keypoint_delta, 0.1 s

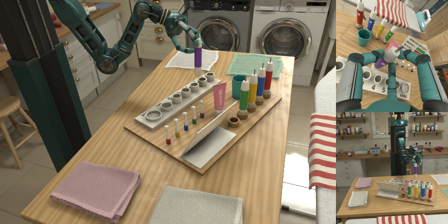R 71 395 974, 59 50 -63, -70 -7 -71, 27, tips 0 -27 153, 16 10 151, -17 10 151. Base. Camera 635, -5 58 82, 100 8 0

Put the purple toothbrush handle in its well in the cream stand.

R488531528489499489510501510t500513495i497492497m504491496 B500500500
